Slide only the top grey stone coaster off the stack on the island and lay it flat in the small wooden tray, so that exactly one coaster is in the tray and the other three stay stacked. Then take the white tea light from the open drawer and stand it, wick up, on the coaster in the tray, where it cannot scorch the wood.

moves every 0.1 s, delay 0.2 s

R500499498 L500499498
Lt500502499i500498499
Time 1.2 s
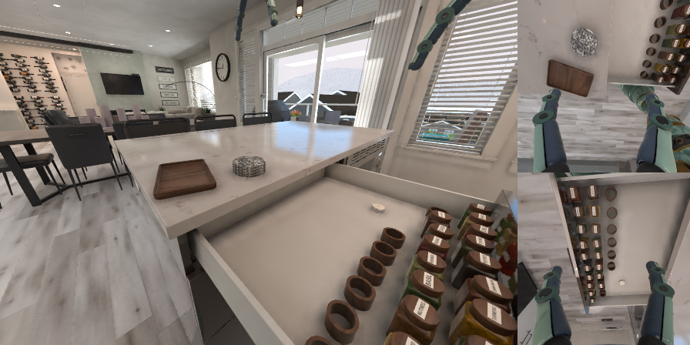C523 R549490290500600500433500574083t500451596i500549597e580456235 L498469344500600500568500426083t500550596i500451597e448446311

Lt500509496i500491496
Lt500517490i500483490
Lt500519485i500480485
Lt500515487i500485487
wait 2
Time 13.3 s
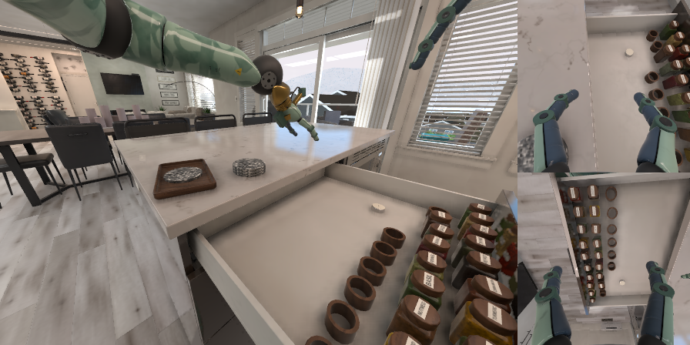C523 R549490290500600500433500574083t500450596i500549597e580456235 L532519358559571539555500417059t500538597i500468597e446475317

L563491503504497495500t500498500i500499500
L563490503504497495500
L562490502503497496500
L559491502503498496500
L554492502503499497500
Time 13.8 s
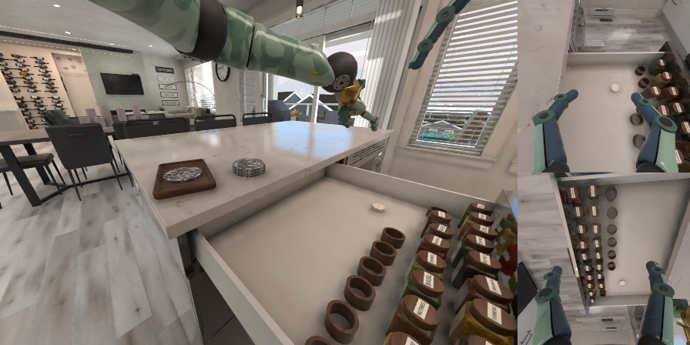C523 R549490290500600500433500574083t500450596i500549597e579456235 L568514361563562547560500420056t500534597i500468597e478475322

L542493501502499497500
L528495500
L513496499501499499500
hold
hold
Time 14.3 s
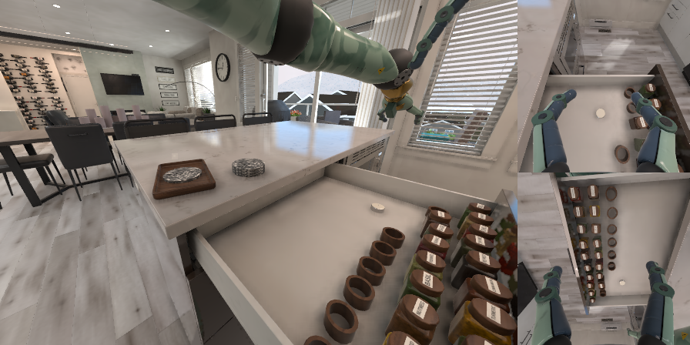C522 R549490290500600500433500574083t500450596i500549597e579456235 L591511363564558550562500421057t500534597i500467597e505477314

L498499498
hold
hold
R500502498e501509502 L499502497
R499507499e502518504 L498507497e503508499
R499512499e502523504 L498512498e502513500
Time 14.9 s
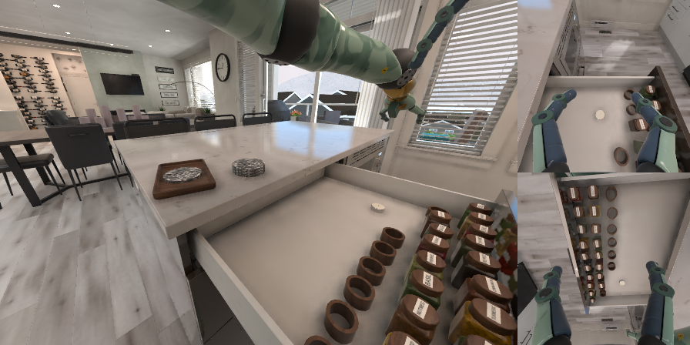C523 R549490290500600500433500574083t500450596i500549597e579456235 L592511363564557551562500422057t500534597i500467597e507478313

R500516498e502527504 L499516498e502519500
R500520498e502530504 L499520497e502523501
R499523499e502530504 L499522497e502524501
R499522499e502529504 L499521498e502524501
R500521498e502529503 L498520498e501525502
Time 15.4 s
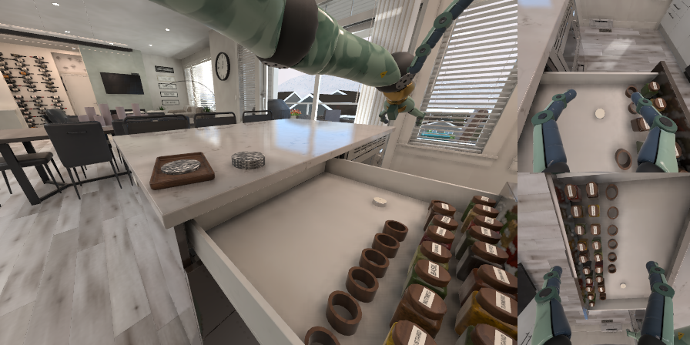C523 R549491290500600500433500574083t500450596i500549597e580462237 L591513363564557551562500422057t500534597i500467597e507479314

R500520498e502527503 L498519497e501524502
R500517498e501523503 L499518497500500501500e502521501
R499518498e501524503 L499519498e503521501
R499522499e502528503 L499522498e502524502
R500522499e502528503 L499521497e501525502
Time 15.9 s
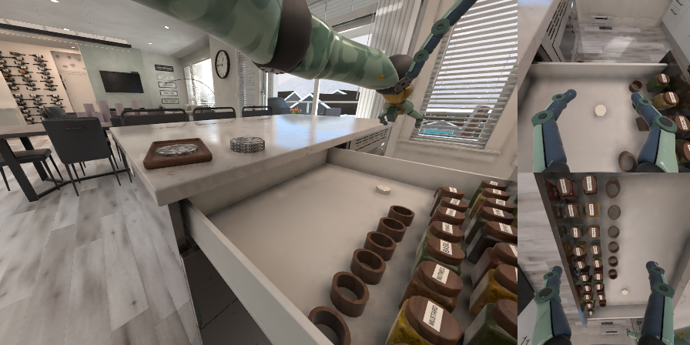C523 R549492290500600500433500574083t500450596i500549597e581466238 L591514363564558551562500422057t500534597i500467597e506480315

R500519498e502525503 L499518497e501523502
R500519498e502524503 L499519498e501523502
R500520499e502526503 L499520498e501524502
R500520499e502526504 L499520498e501524502
R499520498e502525503 L499519498e501523502
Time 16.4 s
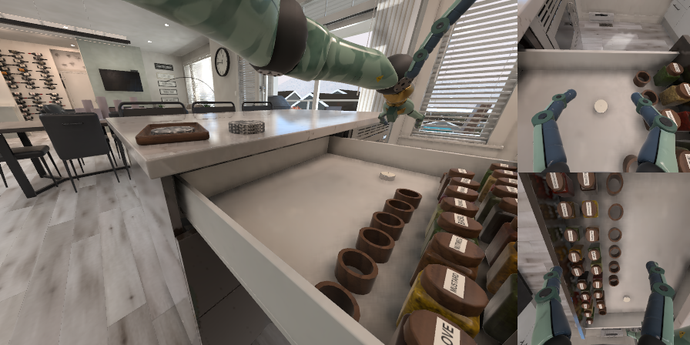C523 R549492289500600500433500574083t500450596i500549597e582468239 L591514362564558551562500422057t500534597i500467597e505480317

R499519498e502524503 L499518498e501523502
R500518499e502524503 L499517498e501522503
R500520499e502526503 L499520498e501524503
R500521498e502527504 L499520498e501526503
R499520498e502527504 L499519498e501526503
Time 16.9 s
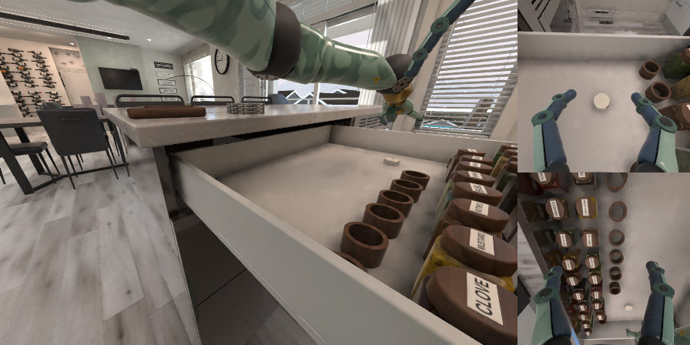C523 R548492289500600500433500574083t500450596i500549597e582470241 L591514362564558551562500422057t500534597i500467597e503481319

R499519498e502526504 L499518498e501525503
R500516498e501524504 L499516498e501523503
R500511498e501519504 L500510497e501519503
R499506498e500513503 L499505498e501513501
Re499507502 Le502507499
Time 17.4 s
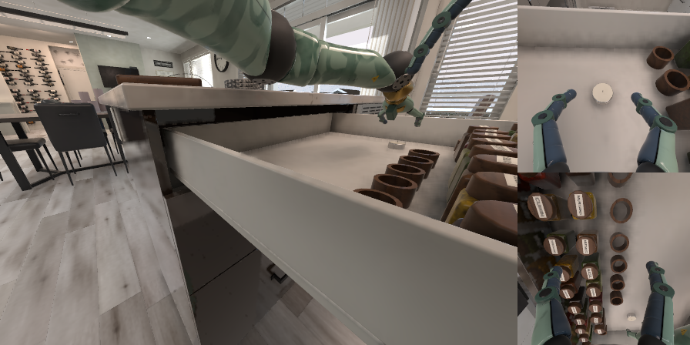C523 R548491289500600500433500574083t500450596i500549597e583472243 L590512362564558551562500422057t500534597i500467597e502483321

hold
L500500498500500499500
L500500498
hold
L500501499
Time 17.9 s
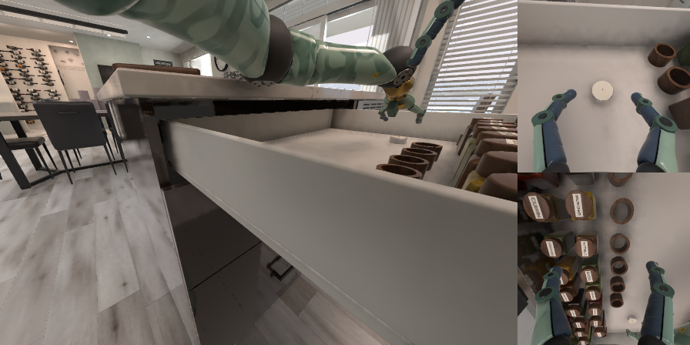C523 R548490288500600500433500574083t500450596i500549597e583473244 L590511362564557551562500422057t500534597i500467597e501483322

L504509502
L508518504501500501500
L510523506
L509524506
L507519504
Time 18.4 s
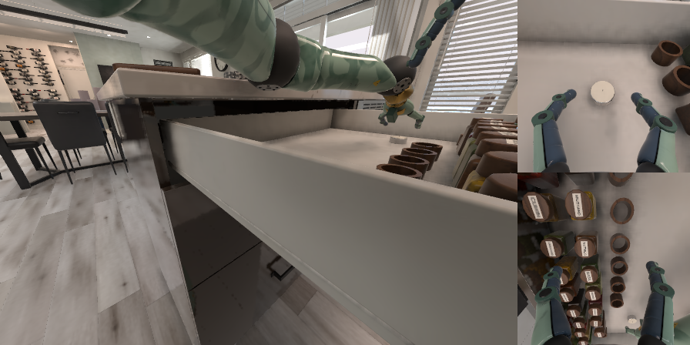C523 R548490289500600500433500574083t500450596i500549597e583473244 L592515363564557551562500422057t500534597i500467597e505485320

L504512502
hold
L499500498
Li500501500
Lt500489500i500511500
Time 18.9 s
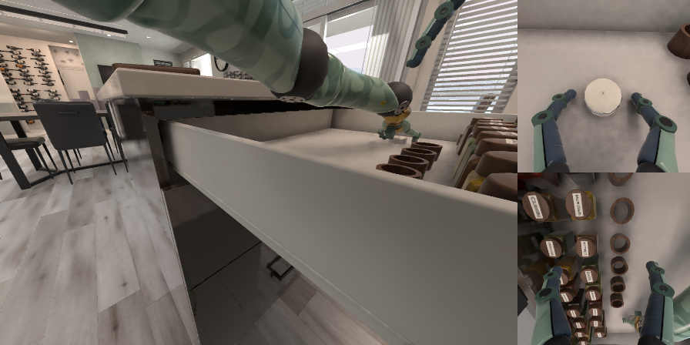C523 R548490288500600500433500574083t500450596i500549597e583473244 L596524366564557551562501422057t500534597i500467597e512489315

hold
Lt500491500i500511500
Lt500495500i500505500
Lt500495500i500505500
Lt500497499i500504499
